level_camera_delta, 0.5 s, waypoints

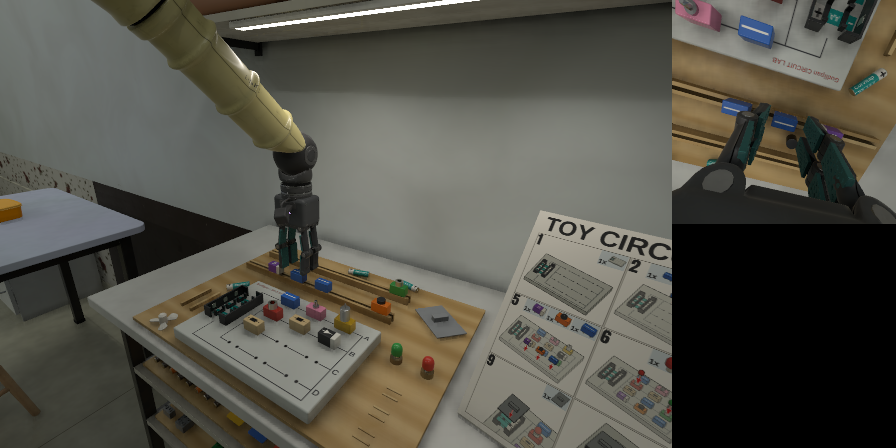R -78 341 683, 0 100 -1, -82 1 57, 46. Camera 1213, 0 35 94, 100 -1 0

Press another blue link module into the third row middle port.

R500519501
